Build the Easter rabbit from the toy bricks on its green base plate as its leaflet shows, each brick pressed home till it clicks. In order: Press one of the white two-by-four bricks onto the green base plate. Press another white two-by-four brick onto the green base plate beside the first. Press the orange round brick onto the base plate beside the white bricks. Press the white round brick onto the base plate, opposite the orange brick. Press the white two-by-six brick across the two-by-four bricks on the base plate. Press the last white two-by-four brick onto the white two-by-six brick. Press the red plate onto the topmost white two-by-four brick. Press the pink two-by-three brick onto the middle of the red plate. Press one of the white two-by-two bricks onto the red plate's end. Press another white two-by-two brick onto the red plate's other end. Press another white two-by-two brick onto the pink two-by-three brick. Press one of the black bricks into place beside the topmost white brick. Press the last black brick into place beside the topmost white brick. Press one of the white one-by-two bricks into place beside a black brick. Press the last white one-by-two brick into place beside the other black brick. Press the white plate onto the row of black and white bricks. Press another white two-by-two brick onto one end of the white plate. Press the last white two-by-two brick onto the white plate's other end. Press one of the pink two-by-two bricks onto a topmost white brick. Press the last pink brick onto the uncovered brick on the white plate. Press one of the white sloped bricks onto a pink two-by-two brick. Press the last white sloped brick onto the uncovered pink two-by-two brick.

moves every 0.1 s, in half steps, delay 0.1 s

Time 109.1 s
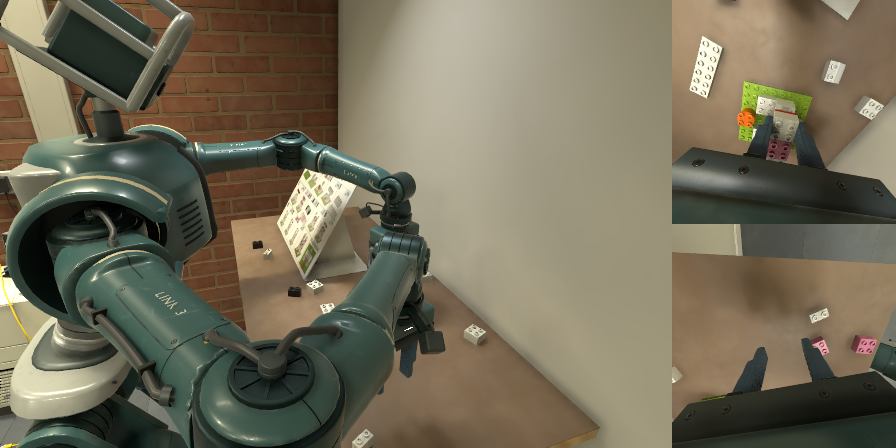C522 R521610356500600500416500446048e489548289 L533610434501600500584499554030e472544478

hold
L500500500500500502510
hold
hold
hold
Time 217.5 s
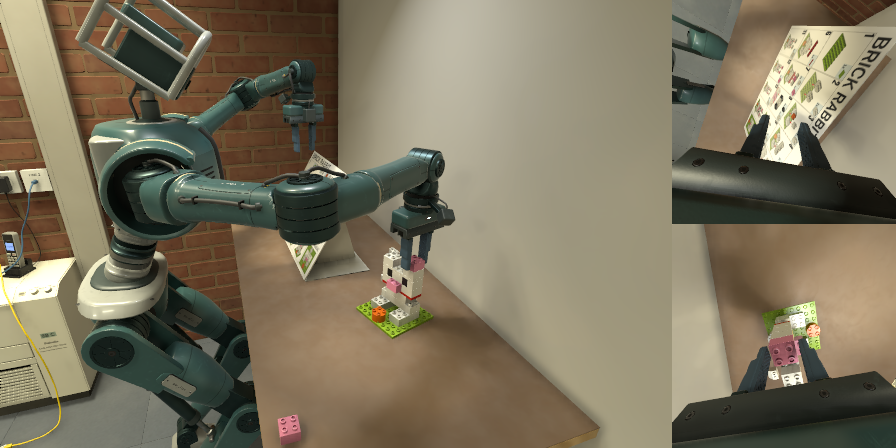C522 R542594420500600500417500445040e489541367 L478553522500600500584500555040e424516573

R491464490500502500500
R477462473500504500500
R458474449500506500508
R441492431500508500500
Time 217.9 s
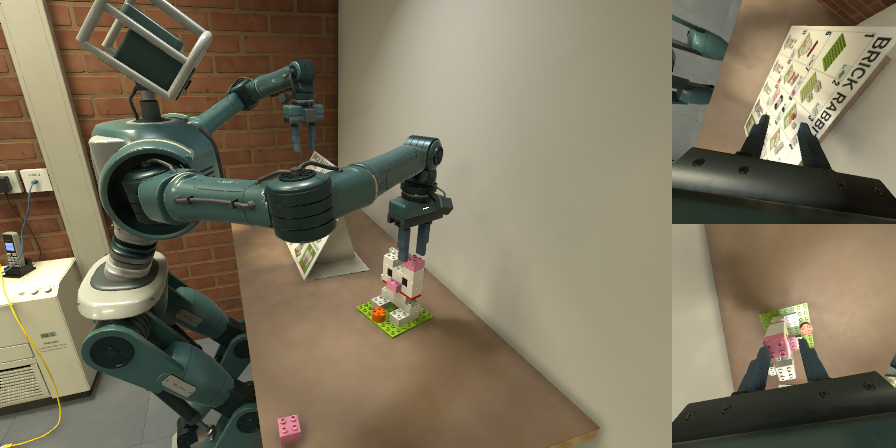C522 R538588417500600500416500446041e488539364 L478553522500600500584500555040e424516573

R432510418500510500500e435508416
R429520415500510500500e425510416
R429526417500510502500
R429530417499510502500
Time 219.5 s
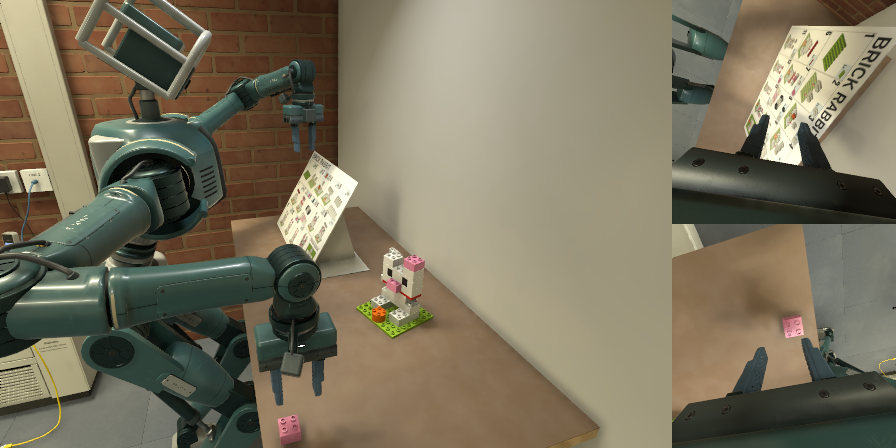C522 R483615352499600500404499472048e415550325 L478553522500600500584500555040e424516573

R485528483
R494520491
R497512497e498504500
Re498506500
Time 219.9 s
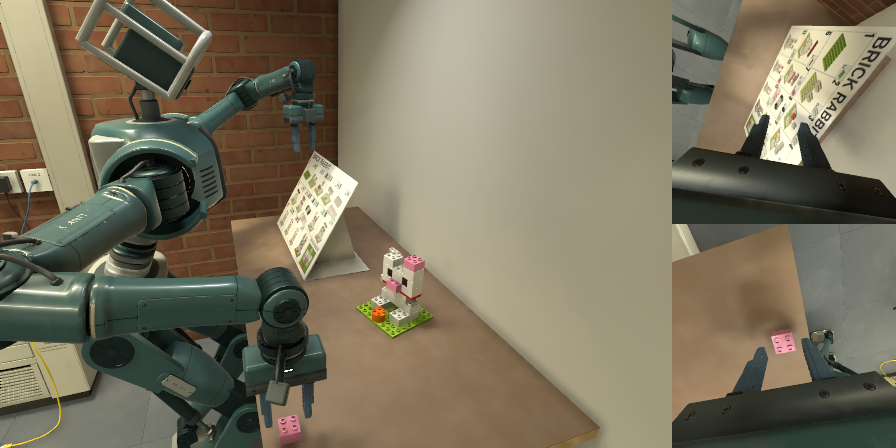C522 R480620348499600500404499473048e411550326 L478553522500600500584500555040e424516573

R500502500
hold
hold
hold
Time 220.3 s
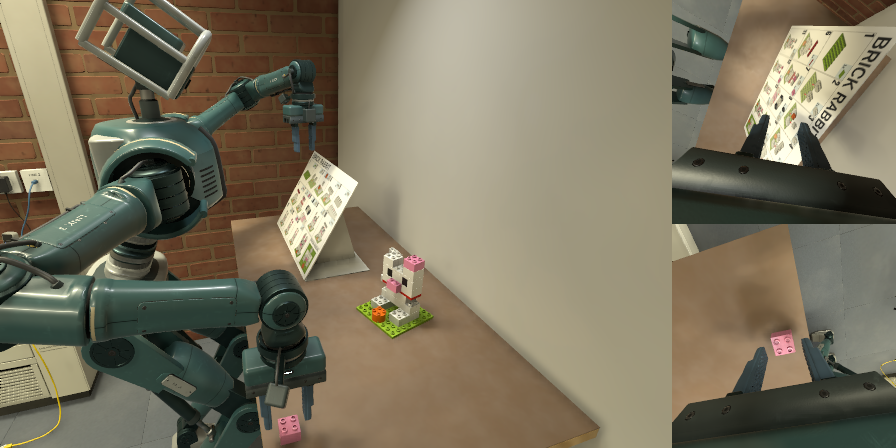C522 R480621348499600500404499473048e411551326 L478553522500600500584500555040e424516573

R500510502500502500500
R501522504500502498500
R501530504
R500530502
R502522500
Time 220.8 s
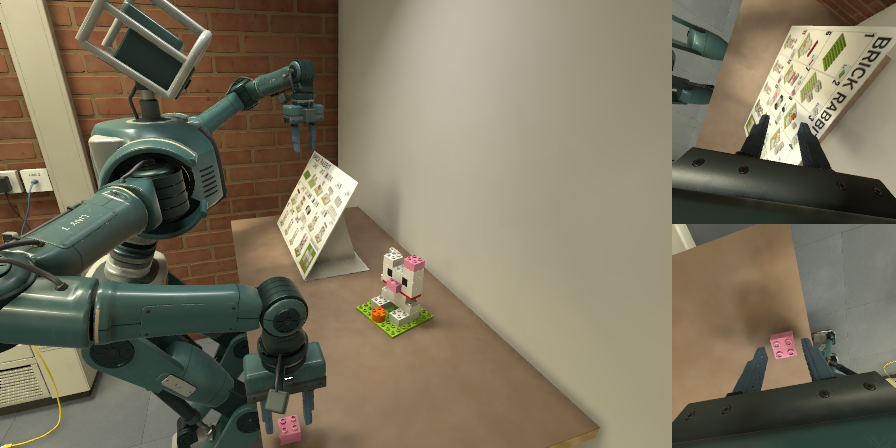C522 R480625349500600500403500474048e412550325 L478553522500600500584500555040e424516573

R502512500
hold
hold
R498500500500500500472
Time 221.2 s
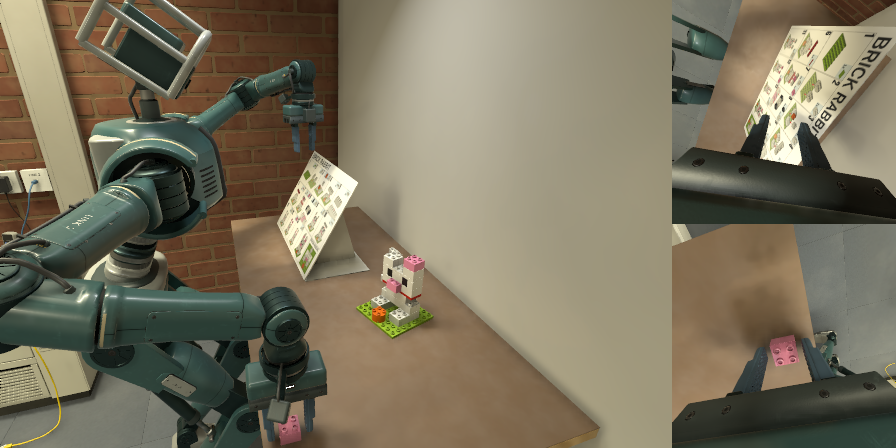C522 R481628349500600500403500474048e413550325 L478553522500600500584500555040e424516573

hold
R500500500
hold
hold
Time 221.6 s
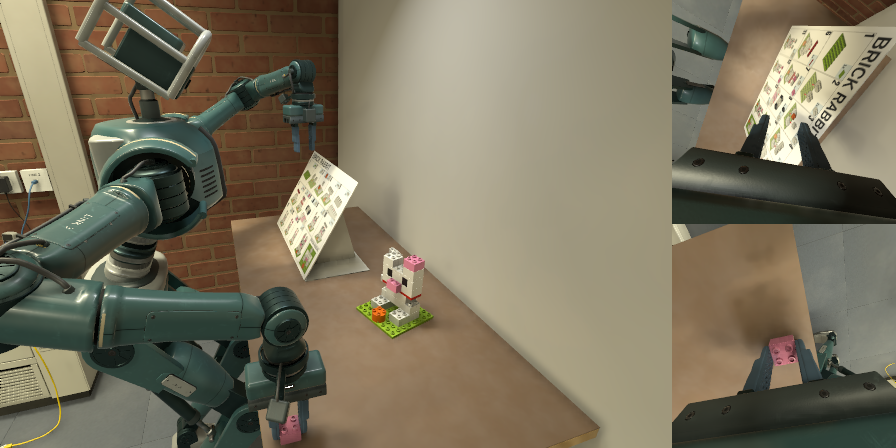C522 R480628349500600500403500474031e413550325 L478553522500600500584500555040e424516573

hold
R500498500
R500486502
R503470505e496504501
R511456520500498500500e508504500
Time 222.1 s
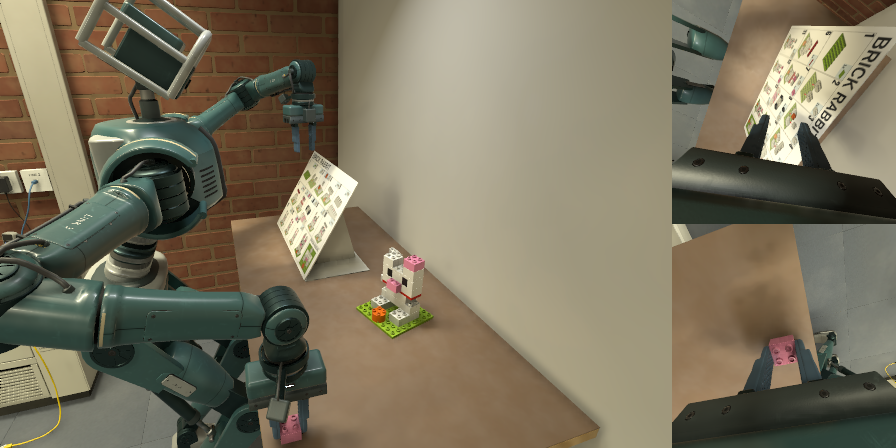C522 R481627349500600500403500474030e413550325 L478553522500600500584500555040e424516573

R522450538500494500500e524506498
R535446555500492500500
R545444569500492500500
R548446576500492500500
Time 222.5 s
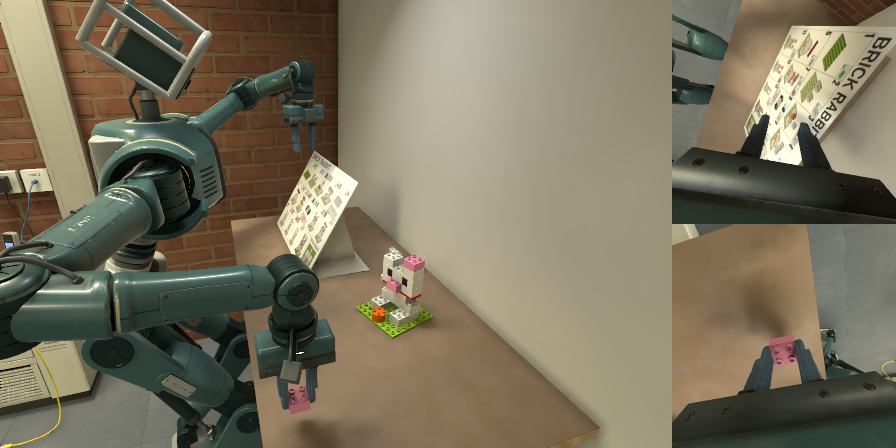C522 R485617356500600500404500471030e417551325 L478553522500600500584500555040e424516573

R549450578500490502500
R550452582500490500500
R550456582500492500500
R552456582500492500500
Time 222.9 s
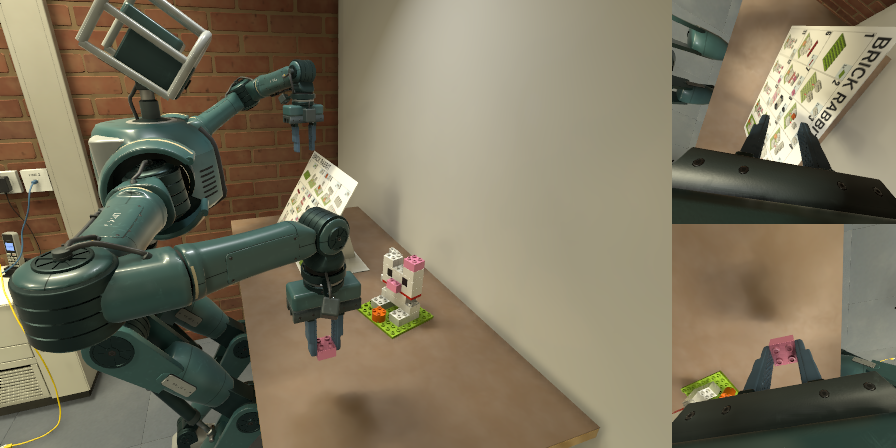C522 R495606373500600500407500464030e436549326 L478553522500600500584500555040e424516573

R552458582500490500500
R552460582502490500500
R552462584502492500500
R552462584500492500500e587474556
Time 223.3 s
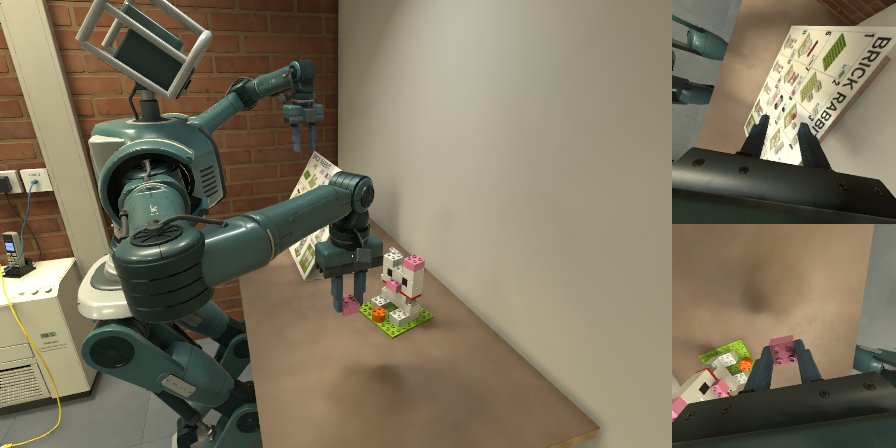C522 R506597390500600500409500458030e457545334 L478553522500600500584500555040e424516573

R550464584500490500500e579470560
R553464586500490498500e575472566
R552470584501492498500e567476569
R555472585502492500500
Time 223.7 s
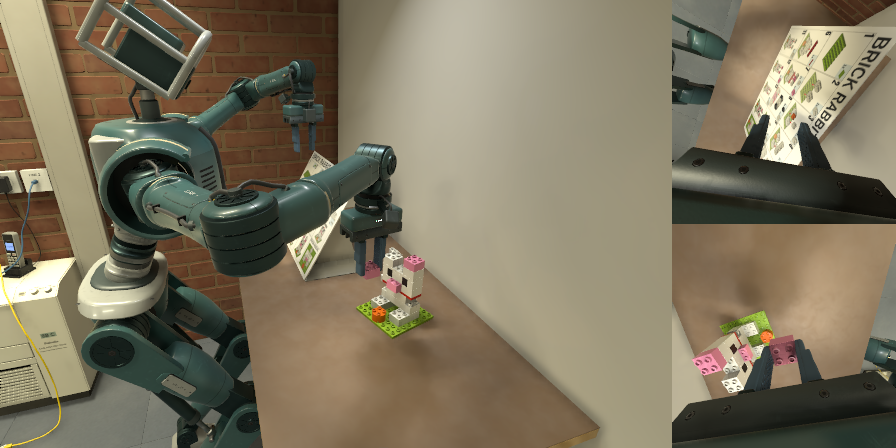C522 R517589408500600499412499452030e475540347 L478553522500600500584500555040e424516573

R553474586500492500500
R547482577500492498500
R540492566500492498500
R530504546
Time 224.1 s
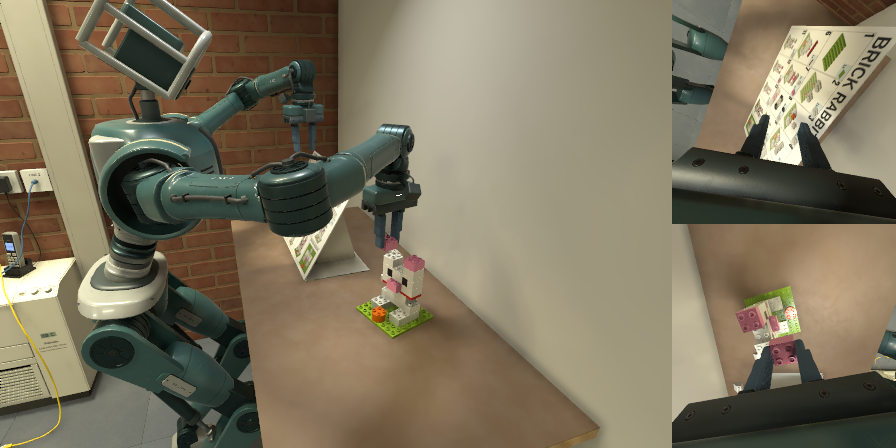C522 R528584426500600499415499447030e487536364 L478553522500600500584500555040e424516573

R523510531502496500500
R513512517
R506512509
hold
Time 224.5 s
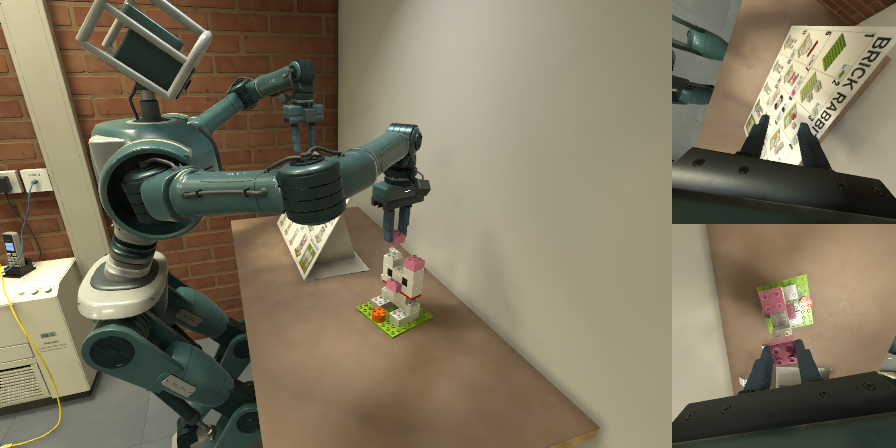C522 R533585433500600500417500445030e491536372 L478553522500600500584500555040e424516573

R500504500
hold
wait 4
R499508502
R497518505498500500500
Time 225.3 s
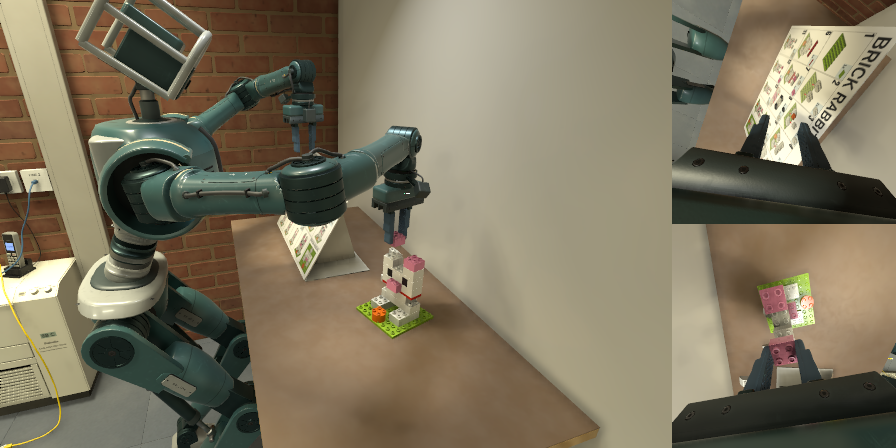C522 R533586433500600500417500445030e491536372 L478553522500600500584500555040e424516573

R497528505
R498530500
R501524498
R501516496
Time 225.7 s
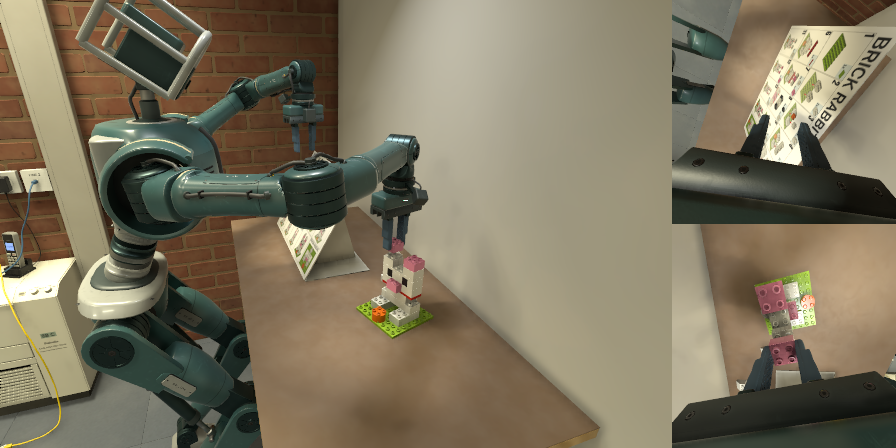C522 R533591434500600499417499445030e492538372 L478553522500600500584500555040e424516573

R501508496
R499506496
hold
R501504498
